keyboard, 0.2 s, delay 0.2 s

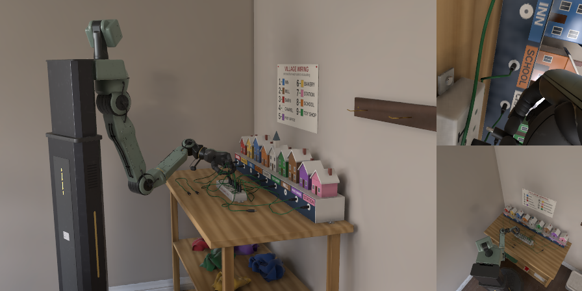R 45 532 2311, 41 43 -81, 90 -5 43, 0, tips 24 42 129, 26 66 131, 8 54 75, -13 52 67. Base. Camera 613, 0 17 99, 100 2 0

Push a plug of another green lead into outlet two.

> a1 f4 s2 k3 j1
